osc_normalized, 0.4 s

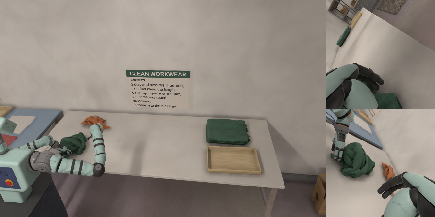R 435 -359 243, 7 6 -100, 78 62 9, 55, tips 13 6 104, 17 73 106, 4 73 106. L 468 -45 31, 14 3 -99, -15 99 1, 55, tips 13 -6 105, 18 -73 106, 3 -73 105. Base. Camera -911 -1150 1449, 82 16 -55, 15 -99 -6

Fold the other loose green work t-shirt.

[0.000, 0.000, 0.000, 0.000, 0.000, 0.000, -0.36, 0.000, 0.000, 0.000, 0.000, 0.000, 0.000, 0.000, 0.000, 0.000, 0.008, 0.004, -0.093, 0.000, 0.000, 0.000, -0.37, 0.000, 0.000, 0.000, 0.000, 0.000, 0.000, 0.000, 0.000, 0.000, 0.000, 0.000, 0.000]
